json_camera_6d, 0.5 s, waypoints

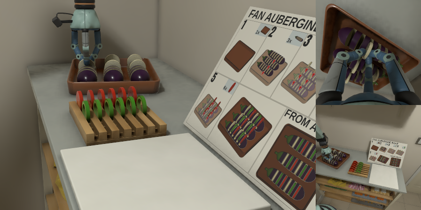R -213 -136 1209, -1 97 25, -14 -25 96, 4, tips 0 -15 147, 6 5 146, -7 5 145. Base. Camera 346, 2 -94 -33
{"arm": {"position": [-0.213, -0.136, 1.209], "rotation": [-0.990, 0.028, -0.141, -0.143, -0.252, 0.957], "gripper": 0.004, "thumb": [0.000, -0.015, 0.147], "index": [0.006, 0.005, 0.146], "middle": [-0.007, 0.005, 0.145]}, "base": [0.000, 0.000, 0.000]}

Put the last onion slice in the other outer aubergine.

{"arm": {"position": [-0.213, -0.135, 1.211], "rotation": [-0.990, 0.028, -0.140, -0.143, -0.253, 0.957], "gripper": 0.024, "thumb": [0.000, -0.019, 0.146], "index": [0.017, 0.009, 0.146], "middle": [-0.017, 0.010, 0.147]}, "base": [0.000, 0.000, 0.000]}
